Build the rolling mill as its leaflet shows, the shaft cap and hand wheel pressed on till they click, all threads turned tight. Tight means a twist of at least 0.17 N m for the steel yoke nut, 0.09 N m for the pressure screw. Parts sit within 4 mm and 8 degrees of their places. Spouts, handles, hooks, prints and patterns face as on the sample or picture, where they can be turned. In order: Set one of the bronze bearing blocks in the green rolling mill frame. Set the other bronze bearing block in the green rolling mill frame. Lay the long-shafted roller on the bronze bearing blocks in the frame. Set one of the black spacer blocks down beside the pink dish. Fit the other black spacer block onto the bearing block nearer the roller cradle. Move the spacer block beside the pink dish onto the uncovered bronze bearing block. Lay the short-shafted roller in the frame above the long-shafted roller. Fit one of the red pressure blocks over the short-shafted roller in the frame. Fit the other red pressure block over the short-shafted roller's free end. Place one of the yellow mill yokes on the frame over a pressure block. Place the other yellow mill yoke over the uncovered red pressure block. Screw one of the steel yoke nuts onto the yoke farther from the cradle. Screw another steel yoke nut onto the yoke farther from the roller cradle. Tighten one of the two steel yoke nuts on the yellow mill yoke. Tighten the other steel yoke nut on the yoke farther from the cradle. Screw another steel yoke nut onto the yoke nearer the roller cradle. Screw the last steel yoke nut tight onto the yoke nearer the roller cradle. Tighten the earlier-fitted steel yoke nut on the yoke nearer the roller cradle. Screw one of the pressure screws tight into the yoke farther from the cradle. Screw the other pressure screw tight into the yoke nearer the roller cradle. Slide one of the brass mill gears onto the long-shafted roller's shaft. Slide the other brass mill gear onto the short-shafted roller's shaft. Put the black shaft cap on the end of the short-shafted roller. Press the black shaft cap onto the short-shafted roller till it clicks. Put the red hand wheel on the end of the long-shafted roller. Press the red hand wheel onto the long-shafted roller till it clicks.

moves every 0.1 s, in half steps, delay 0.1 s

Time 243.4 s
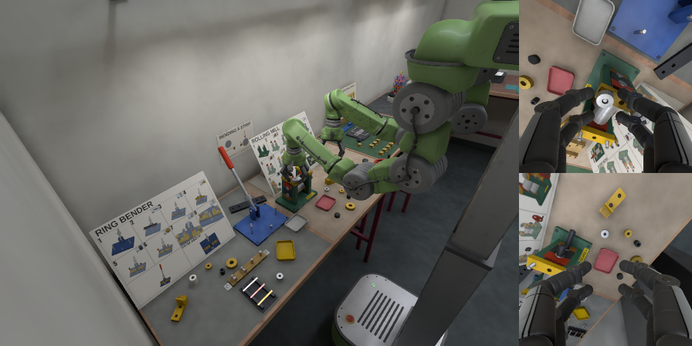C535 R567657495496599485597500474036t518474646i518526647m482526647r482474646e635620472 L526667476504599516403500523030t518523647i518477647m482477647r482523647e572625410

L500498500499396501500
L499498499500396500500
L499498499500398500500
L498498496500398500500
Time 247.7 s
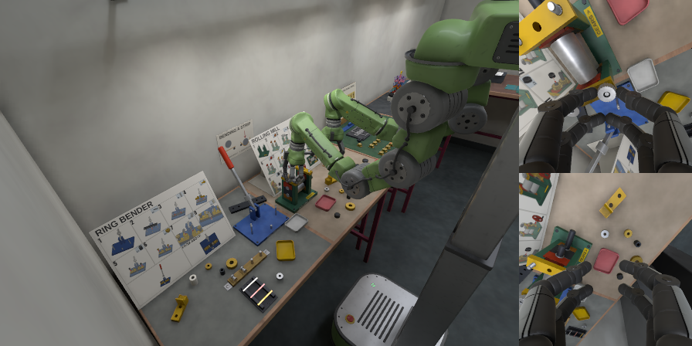C535 R567657495496599485597500474036t518474646i518526647m482526647r482474646e635620472 L522666474484599496526500403023t520520646i518481646m482493642r482508642e573628416

Lt499506501i500494500m500485504r500514504
Lt499502501i500497500m500488503r500511503
R501502499 L501496499t499499501m500493502r500507502
R501514499 L501482499
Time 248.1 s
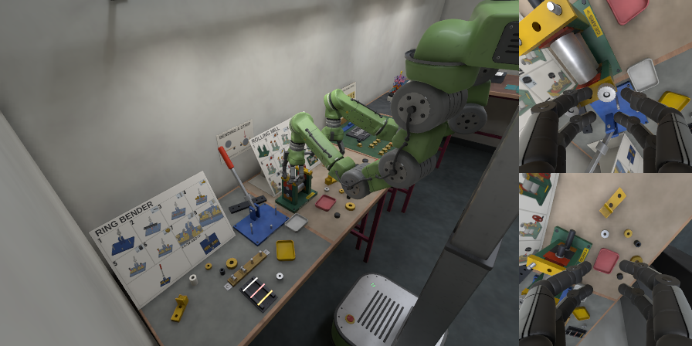C535 R567657495496599485597500474036t518474646i518526647m482526647r482474646e635620472 L522666474484599496526500403037t519527646i518475646m482478645r482522645e573628416

R503530500e504512498 L500466494m500498501e496496504
R503552500e508518497 L496464475500496500500
R501574501e510528495 L491476454500492500500r500501500
R500588500 L485500428500488500500e513496457
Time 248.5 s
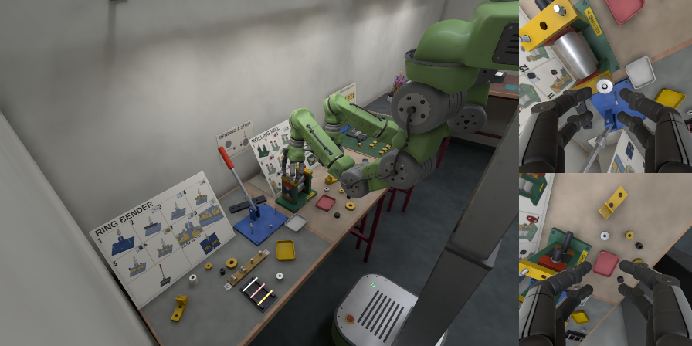C535 R567664495497599484597499474036t518474646i518526647m482526647r482474646e636623472 L521661472484599496527500404036t518526647i518474646m482475647r482525646e572628415

R501590499 L480522410500486500500
R501586499 L479534402500484500500
R501580499e507530498 L478538403500484500500
R500562500 L483534419500488500500e520516461
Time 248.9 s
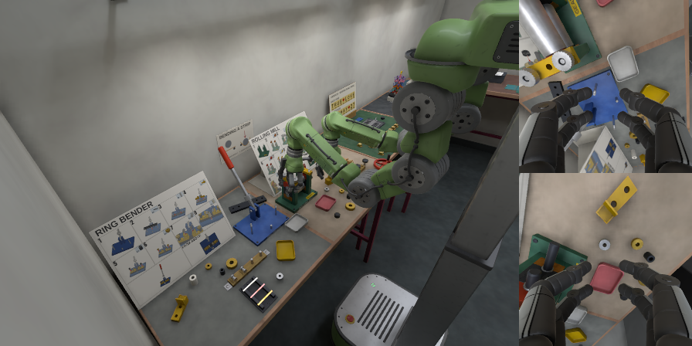C535 R567683496497599484597499474036t518474646i518526647m482526647r482474646e638629471 L517664454485599495536501407036t518526647i518474646m482474647r482526646e576629405

R503540500 L488524440497490500500e517506472
R501516501 L495510468e509500487
Le503502497
hold
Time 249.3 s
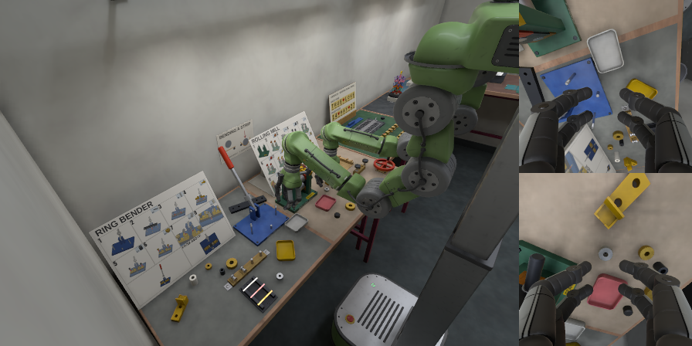C535 R567693496497599485597499474036t518474646i518526647m482526647r482474646e638632471 L514670441486599493543500410036t518526647i518474646m482474647r482526646e579632399

L501498501500500500500
hold
hold
hold
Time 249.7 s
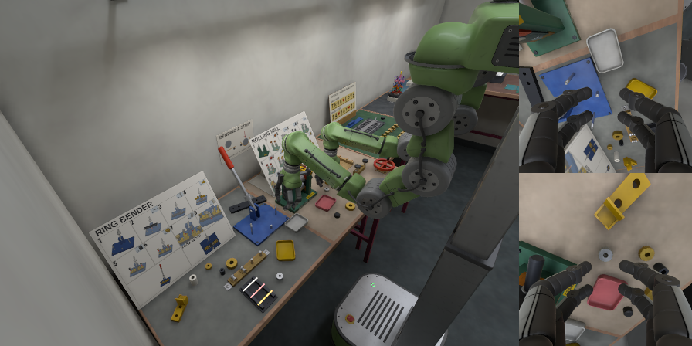C535 R567693496496599485597500474036t518474646i518526647m482526647r482474646e638632471 L514670441486599493543500410036t518526647i518474646m482474647r482526646e579632399

R501498496
hold
hold
hold
R503512500499500501500e501516501 Le497512503
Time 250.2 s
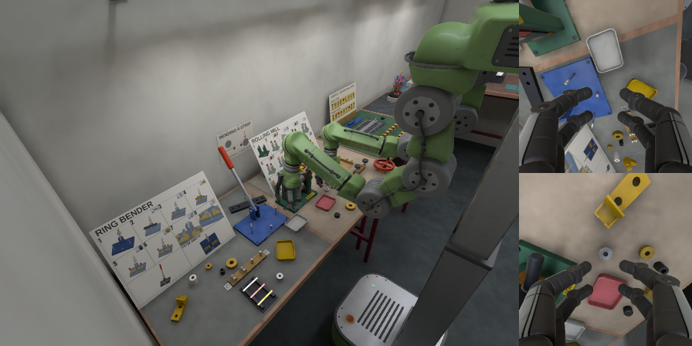C535 R567693495496599485597500474036t518474646i518526647m482526647r482474646e638632470 L514670441486599493543500410036t518526647i518474646m482474647r482526646e579632399

R504526498
R504534498
R501534499
R501536499
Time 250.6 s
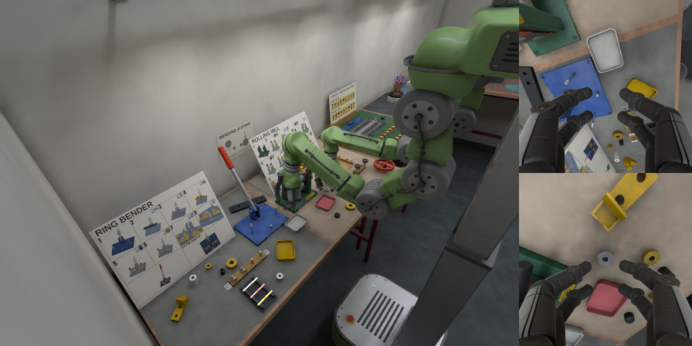C535 R567698495496599484597500474036t518474646i518526647m482526647r482474646e639635470 L514670441486599493543500410036t518526647i518474646m482474647r482526646e579633399

R501528499
R503514500
hold
hold
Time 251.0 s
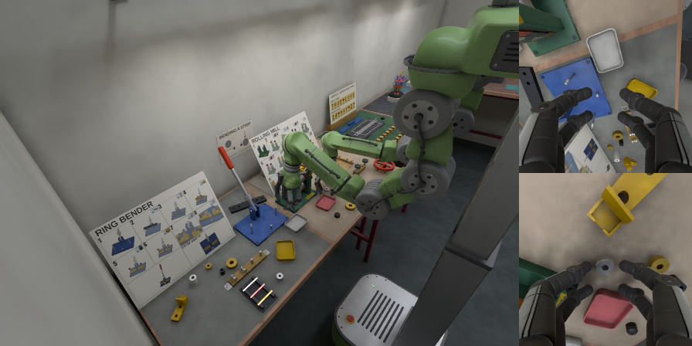C535 R567703495496599484597500474036t518474646i518526647m482526647r482474646e638636470 L514670441486599493543500410036t518526647i518474646m482474647r482526646e579633399

Rt500502500i500497500m500497500r500502500 L503500500
Rt500508500i500492500m500492500r500507500
Rt500511500i500488500m500489500r500511500
Rt500505500m500495500r500510500 L501498499
Rt500505500i500495500m500495500r500504500
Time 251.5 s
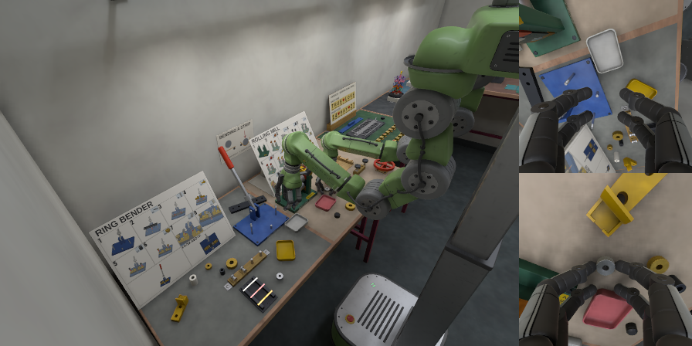C535 R567703495496599484597500474022t518482647i518520647m482518647r482481646e638636470 L514670441486599493543500410036t518526647i518474646m482474647r482526646e579633399

Rt500501500i500498499m500499500
Rt500506498i500493497m500494498r500504498
Rt500509497i500488496m500490496r500509497
R501496499t500510496i500485495m500488495r500511496 L501500496
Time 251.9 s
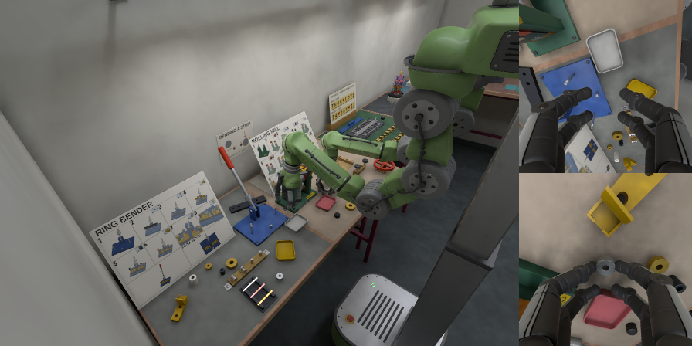C535 R567703495496599484597500474020t518483647i518519647m482514646r482486645e638636470 L514670441486599493543500410036t518526647i518474646m482474647r482526646e579633399

R501478499i500485495 L498502482500496500500
R500454500t500510496i500484494m500495498r500505498 L493508461500494500500
R497426500500498500500i500485495 L486514433500490500500
R493404499500494500500 L481518409500486500500
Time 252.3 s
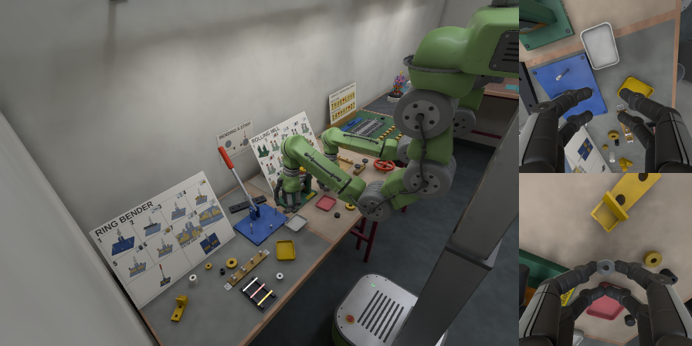C535 R567697495496599484597500474019t518484647i518518647m482506643r482493643e639635470 L513671436486599493546500411036t518526647i518474646m482474647r482526646e580634397

R483392501500490500500 L479524396500484500500
R475390504500484500500 L478526395499482501500
R462398506500478500500 L476528396499482501500
R452408507501472499500 L476528396499484501500
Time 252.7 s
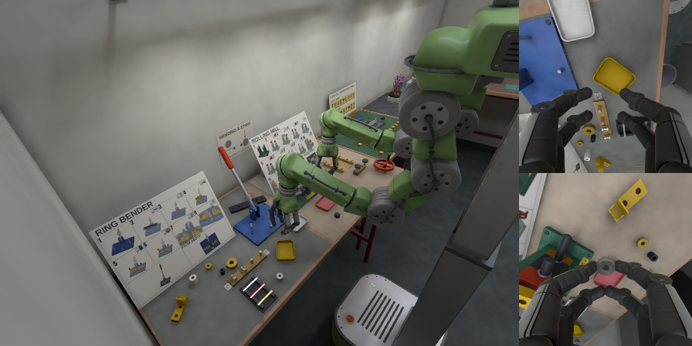C535 R563675496496599485599501483019t518484647i518518647m482506643r482493643e634629472 L508677414487599492556500417036t518526647i518474646m482474647r482526646e584636392

R444424508501466499500 L476530396499484501500
R439440506500464500500 L478534398499482501500
R437458507500462500500 L480540405499484501500
R437472507500462500500 L481542414499486501500
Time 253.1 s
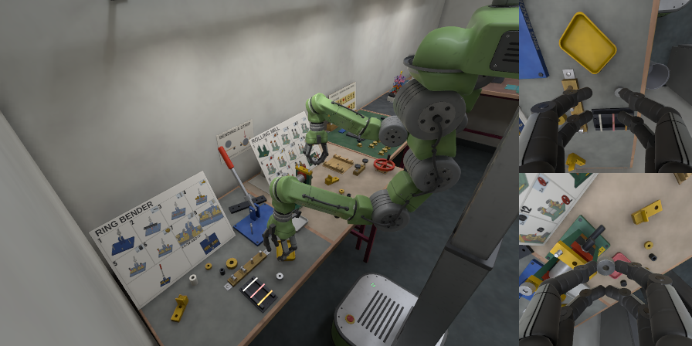C535 R550660497501599485600500508019t518484647i518518647m482506643r482493643e620619477 L502684392488599490566501425036t518526647i518474646m482474647r482526646e585638391

R439488506499462501500 L488540440499490501500
R445500506499466501500 L494534465
R462516506499476501500 L501520487499498501500
R479524505500486503500
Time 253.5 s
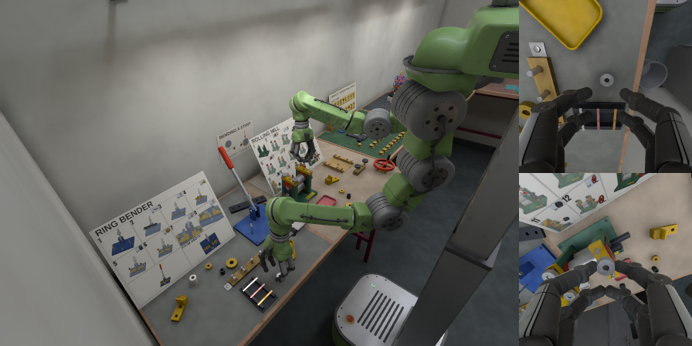C535 R537659499506599484594500534019t518484647i518518647m482506643r482493643e606612481 L500692381489599490570501429036t518526647i518474646m482474647r482526646e584639390

R494518503501494501500
hold
R504498498
hold
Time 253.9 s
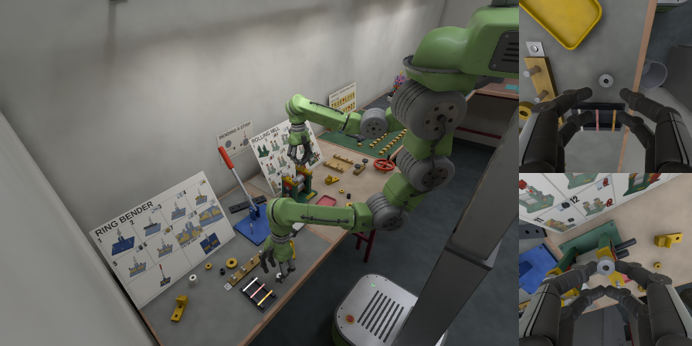C535 R535662499506599485593500538019t518484647i518518647m482506643r482493643e603611482 L500692381488599489571501429036t518526647i518474646m482474647r482526646e584639390

hold
hold
L501498501
R504498501
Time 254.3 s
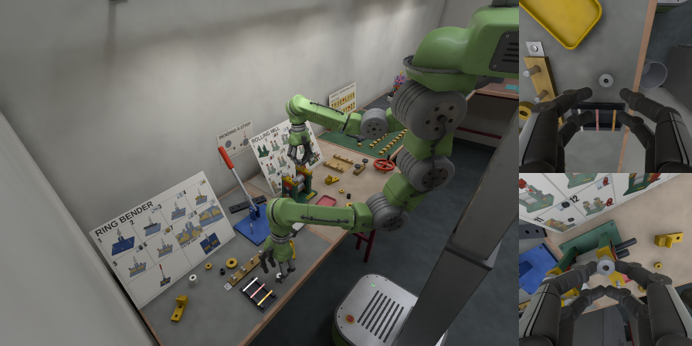C535 R535662499506599485593500538019t518484647i518518647m482506643r482493643e603612481 L500693381488599489571501429036t518526647i518474646m482474647r482526646e584639390

R504498501
hold
hold
R503500500499492501500t500515494i500479491m500491496r500509496
R503504497499486501500t500517493i500476490m500488495r500512495
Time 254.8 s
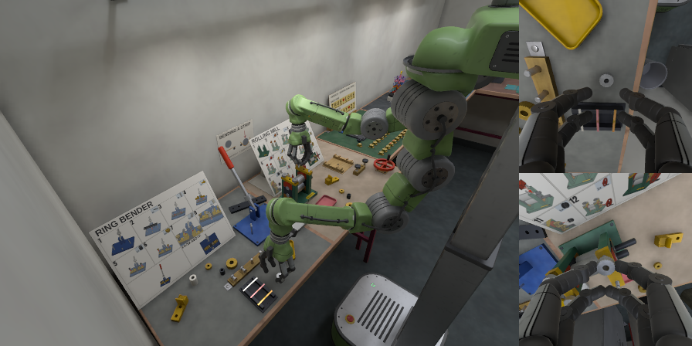C535 R535662499506599485593500538019t518484647i518518647m482506643r482493643e603612481 L500692381488599489571501429036t518526647i518474646m482474647r482526646e584639390

R503510497500484500500i500475490
R504516498501482501500i500476490
R506518500501484501500t500515494i500477491m500491496r500510496
R506518500500494500500t500514494i500479492m500492496r500508496e497520500 Le497498500
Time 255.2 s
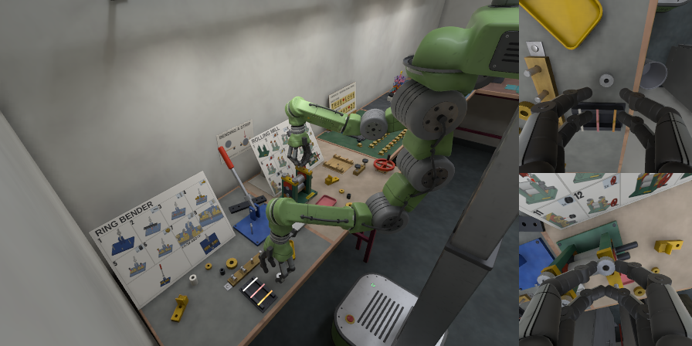C535 R535664499507599486588501548018t518484647i518518647m482505643r482493643e603612481 L500692381488599489571501429036t518526647i518474646m482474647r482526646e584639390

R500510497500528500500t500513495i500480493m500493497r500507497
R494502497500568500500t500512495i500481493m500494497r500506497
R491502497500594500500i500481493m500495497
R490504499500606500500t500511496m500495498r500505498
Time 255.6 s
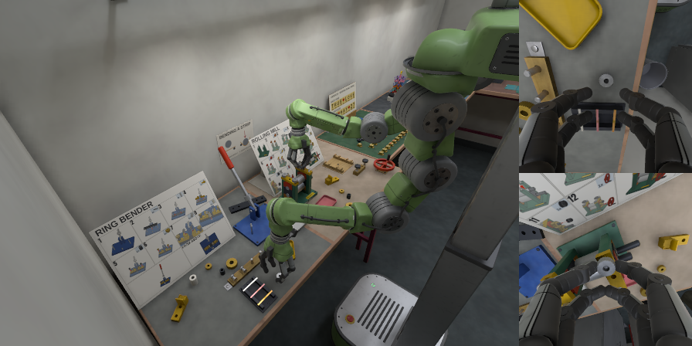C535 R535666499504599485595500530018t518484646i518518647m482505643r482493643e603615481 L500692381488599489571501429036t518526647i518474646m482474647r482526646e584639390

R489502503497612500500i500482494
R489502506497614500500i500481493r500506497
R492502509499612501500m500494497
R495502509500612500500i500482493m500495497r500505497e517520491 Le500498500
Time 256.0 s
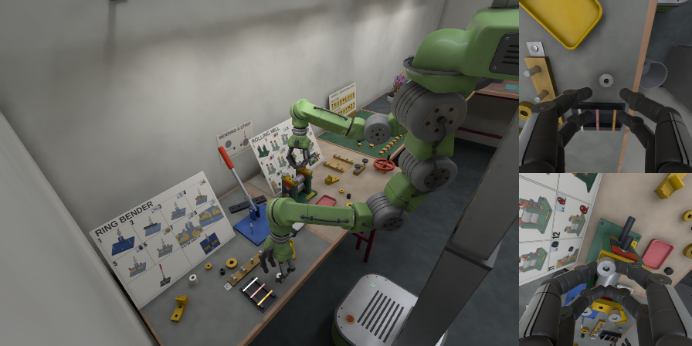C535 R531666499492599486589500453018t518484646i518518647m482505643r482493643e607617480 L500692381488599489571501429036t518526647i518474646m482474647r482526646e584639390

R496502510500612500500
R499502513499614501500
R501502514499614501500
R503502514497612500500t501513495i500481493m500494497r500507497
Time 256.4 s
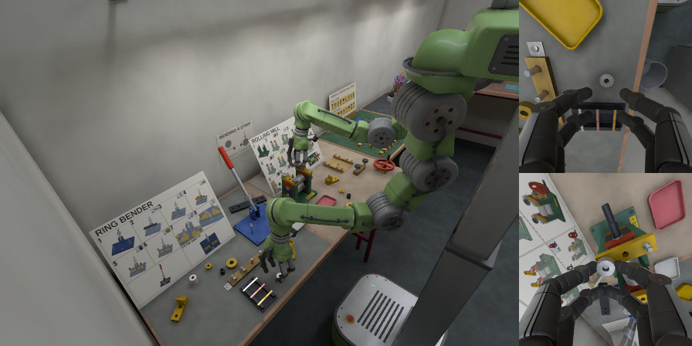C535 R529666502484599496527500404018t518484647i518518647m482505643r482493643e611620478 L500692381488599489571501429036t518526647i518474646m482474647r482526646e584639390

R506502514499612499500i500480493m500493497
R510502512500612500500
R513502509500612500500t500513495
R514502508500612500500
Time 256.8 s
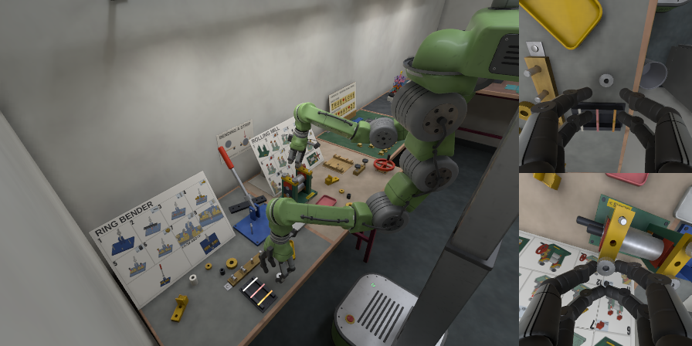C535 R530666505486599508448500414018t519484647i518518647m482505643r482493643e611619476 L500692381488599489571501429036t518526647i518474646m482474647r482526646e584639390

R516502506500612500500e487490496 Le500498500
R517502502500612500500
R518502501500612500500t500512495i500481493m500494498r500506498
R518502498500612500500
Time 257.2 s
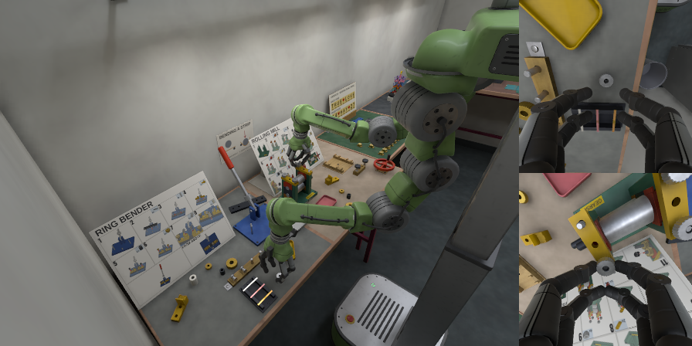C535 R533666507496599516402500479018t518484647i518518647m482505643r482493643e608617475 L500692381488599489571501429036t518526647i518474646m482474647r482526646e584638390

R517502494500612500500
R517502491499612501500i500482493m500495497r500506497
R515502490499612501500m500495498r500505498e482470508
R512500487499612499500i500483494m500496498e482472511
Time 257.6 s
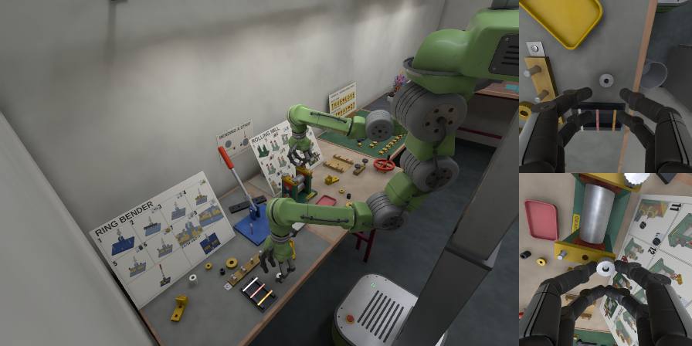C535 R536666506508599513418499557018t518484647i518518647m482505643r482493643e605610476 L500692381488599489571501429036t518526647i518474646m482474647r482526646e584638390

R508500486499612499500m500495498 Le497504500
R506502484500610500500
R504500484500610500500
R502500486497610500500
